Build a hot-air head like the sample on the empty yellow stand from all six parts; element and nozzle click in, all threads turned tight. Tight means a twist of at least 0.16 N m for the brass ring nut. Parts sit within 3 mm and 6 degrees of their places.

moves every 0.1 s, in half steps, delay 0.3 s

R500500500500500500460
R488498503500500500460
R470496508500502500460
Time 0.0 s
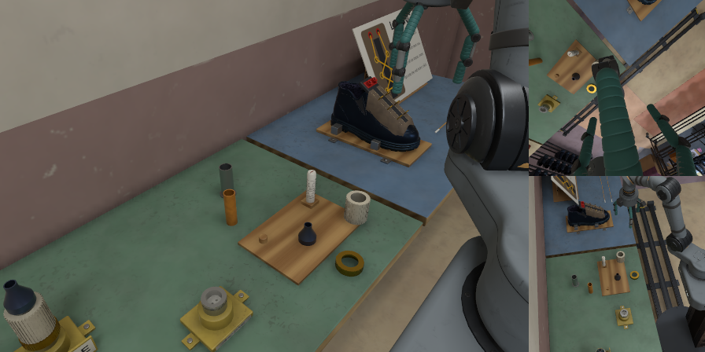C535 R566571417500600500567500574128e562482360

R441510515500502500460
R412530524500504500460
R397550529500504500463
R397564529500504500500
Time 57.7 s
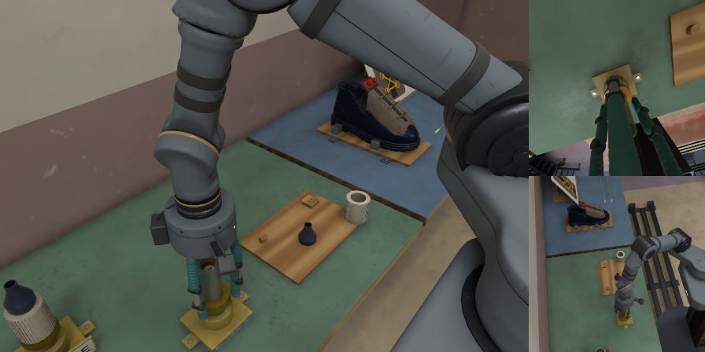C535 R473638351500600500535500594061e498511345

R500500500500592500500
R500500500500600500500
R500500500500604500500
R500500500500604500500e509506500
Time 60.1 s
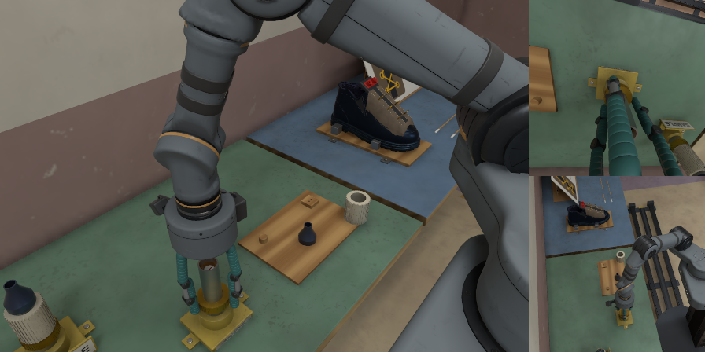C535 R474639351500600500517500401065e501512345

R500480500500500500507
R500456500500498500500
R500424500500492500500
R500400500500486500500e551438490
R504402502501486498500
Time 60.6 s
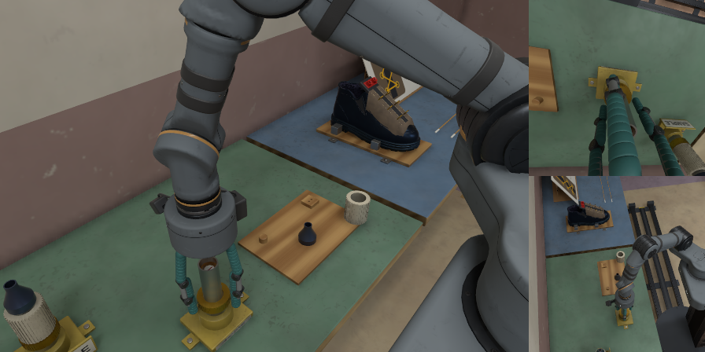C535 R474637351500600500516500401067e501511345

R512420508501488498500
R533452528499488497500
R560482553498488499500
R580500571498486499500
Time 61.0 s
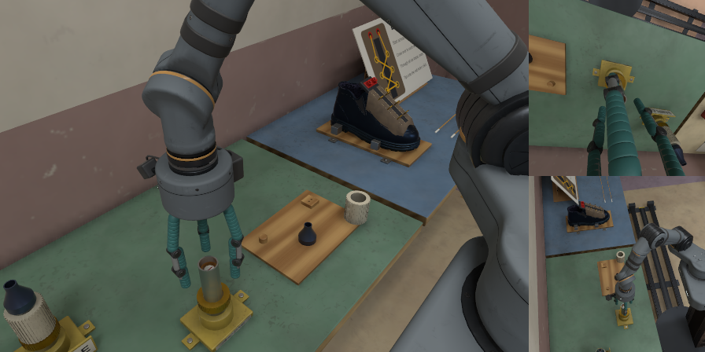C535 R474617351499600501524501403074e511498343

R590504578500484500500
R590508578500486500500
R588510577501486498500
R590512578501484498500
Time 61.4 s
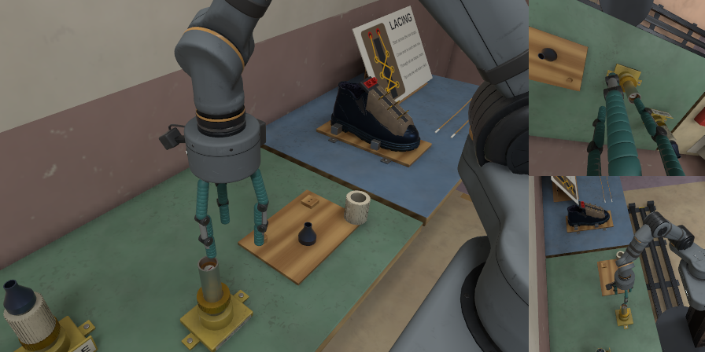C535 R486611361500600500534500406074e522493348

R589514579501484498500
R590516578501484498500
R588518577503484499500
R588522577503484499500
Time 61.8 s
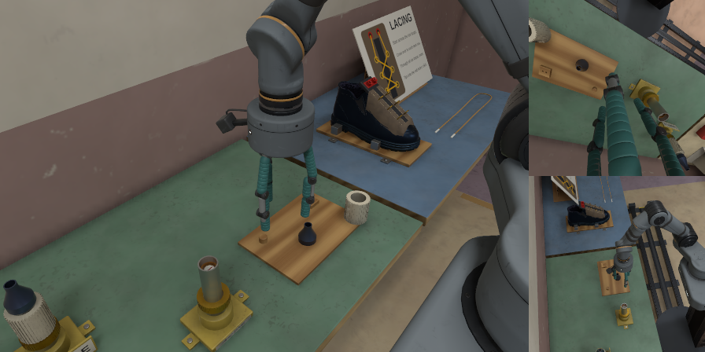C535 R505613378499600500545500411074e535492357

R587524576500484500500e556528547
R587528576500486500500e555534549
R586532573503486499500e549532546
R573538563503486499500e542538543
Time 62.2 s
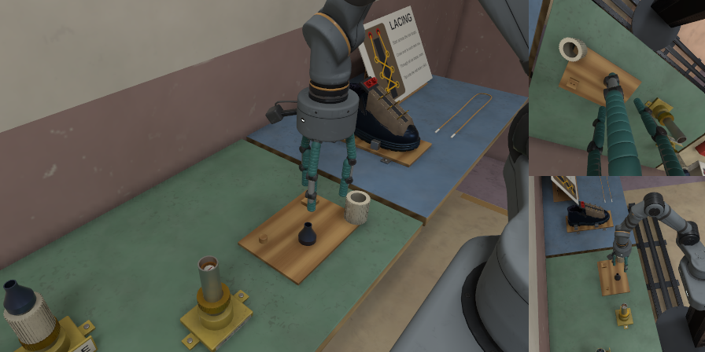C535 R525618395500600500556500417074e546496368

R560542553503488499500
R537538534503492499500
R515528515
R502516505
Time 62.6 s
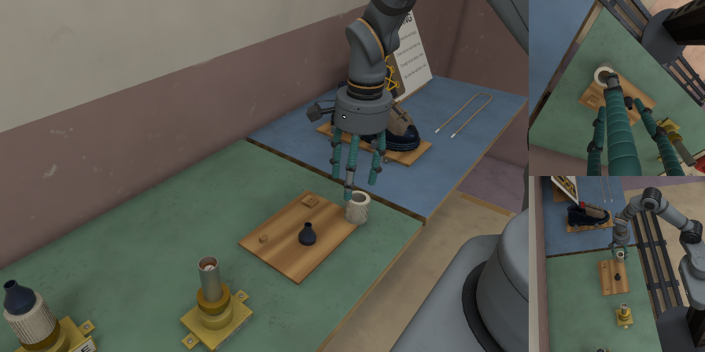C535 R543625411500600499565500424074e558504378

R499508502
hold
hold
hold
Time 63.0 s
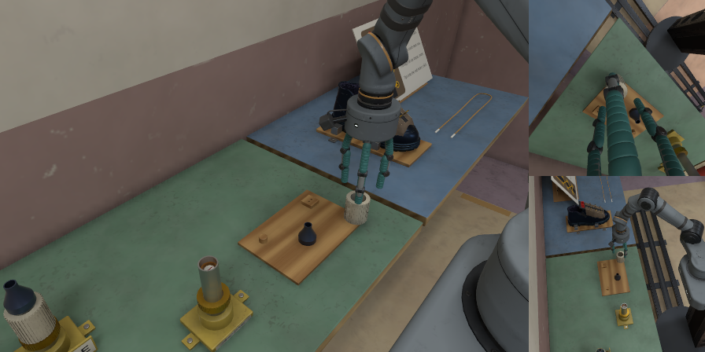C535 R549631416500600500568500426074e560509383

R498518499500500500488
R496540498
R497556501
R499562502
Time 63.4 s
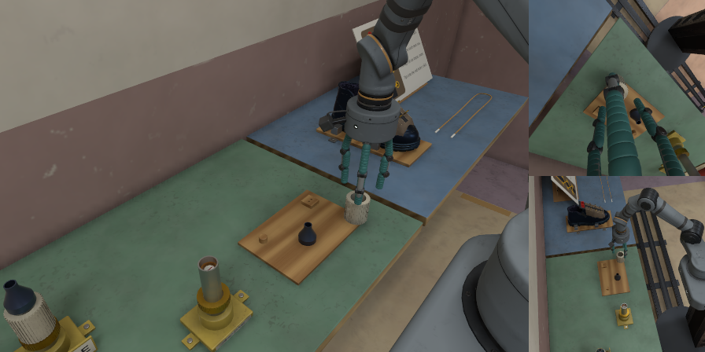C535 R549632416500600500567500426074e560509383

R500550500
R500528500
R500510500
hold
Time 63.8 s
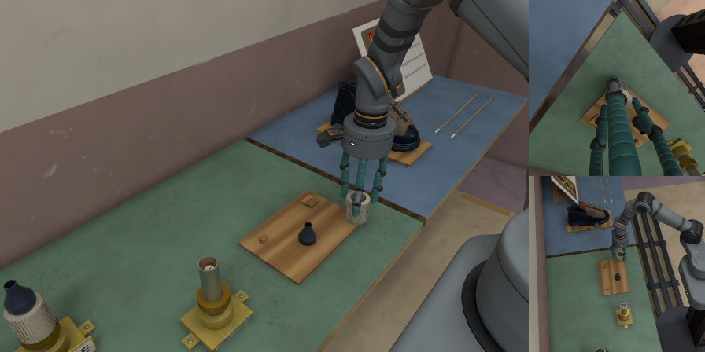C535 R548643416500600500567500426062e558518388

hold
R500502500500500500479
hold
R500502500
hold
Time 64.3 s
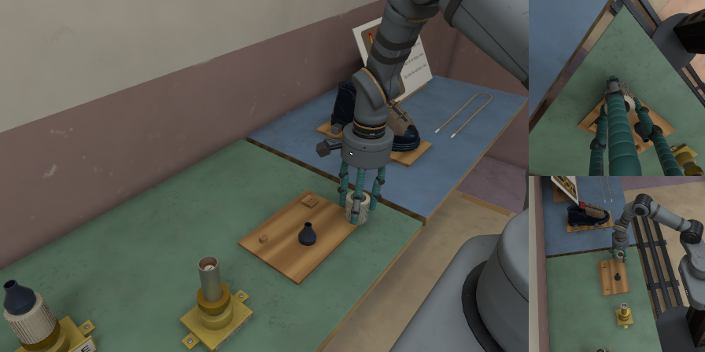C535 R548647416500600500567500426062e558521389

hold
R500478500
R499452497
R490420489500496500500
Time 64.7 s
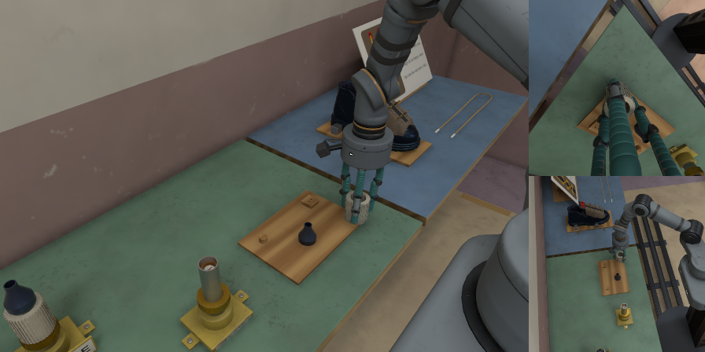C535 R548647416500600500567500426050e557521389

R476396476500494500500
R453396459498494499500
R436412443496494498500
R424428431498494499500e466446434
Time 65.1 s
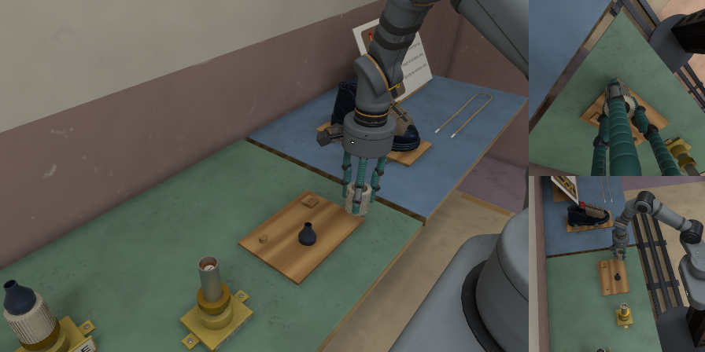C535 R547637415500600501568501427049e558512385

R418440424498494499500e463456435
R415450420497494501500e463466442
R411460419497494501500
R408468417497494501500
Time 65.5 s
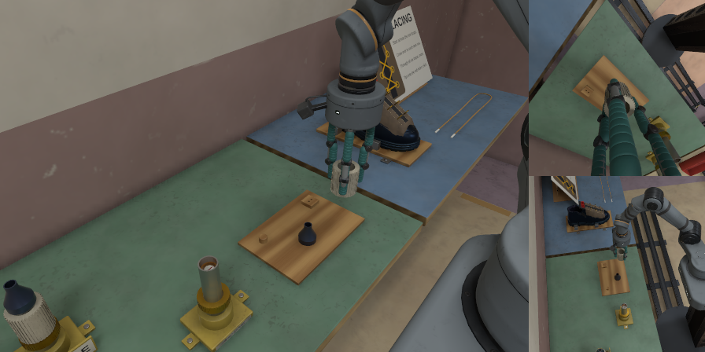C535 R535617404500600501571501430049e553496371

R408472417498494499500
R405476414498494499500
R407482414497494501500
R407488414497492501500
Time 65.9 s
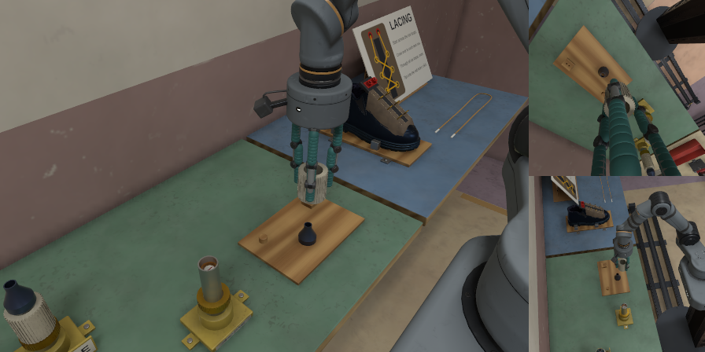C535 R516607386500600501574501433049e544489358

R408490417497492501500
R414496422500494500500
R425502432499496502500e451514472
R449506453
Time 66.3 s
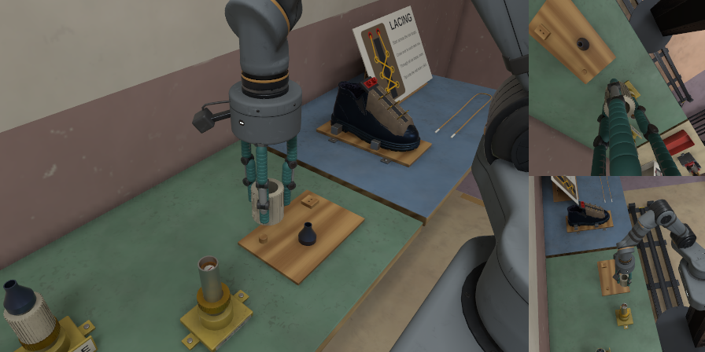C535 R495603368500600500578500437049e532487349

R474510475499498502500
R491510491
R497508501
R499506502
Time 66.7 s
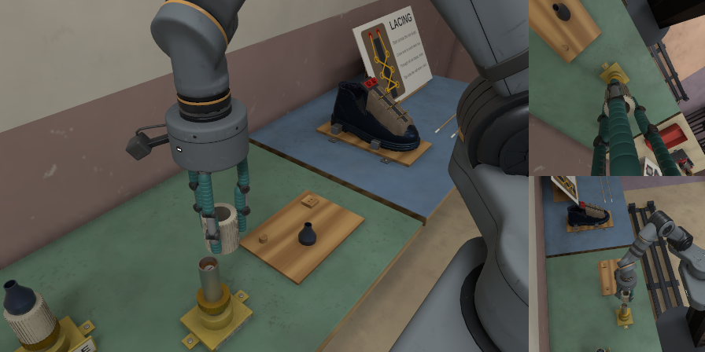C535 R479603353500600501580500440049e521489342

hold
hold
hold
R494506499
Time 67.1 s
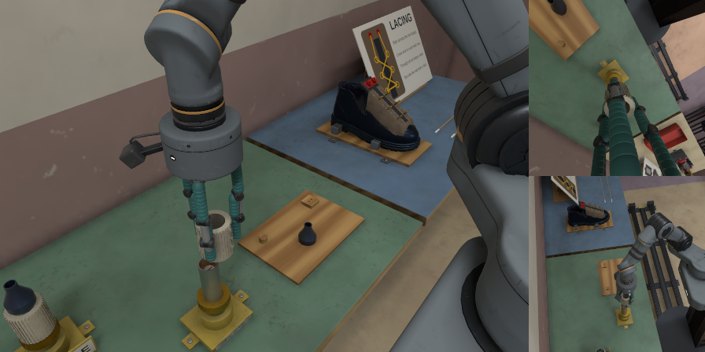C535 R477605352500600500580500440049e520491342

R486514496
R480518495
R482520496
R489518500
R496516500
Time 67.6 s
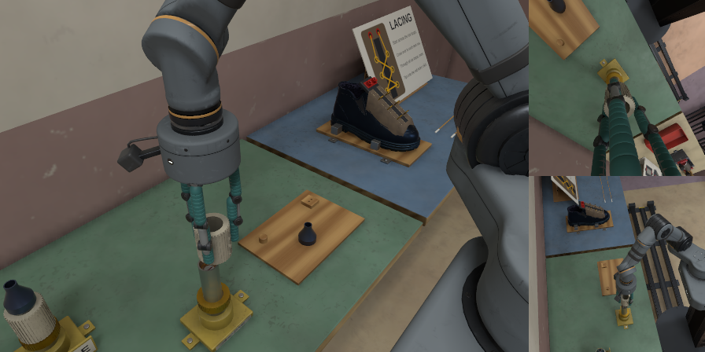C535 R476607352500600500580500440049e518492342

R500514500
R500512500
R500508500
hold
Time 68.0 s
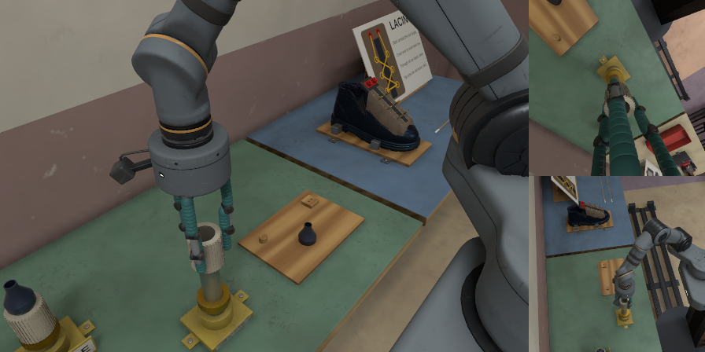C535 R473611351500600500580500440049e513495343

hold
hold
R500516500
R500534500
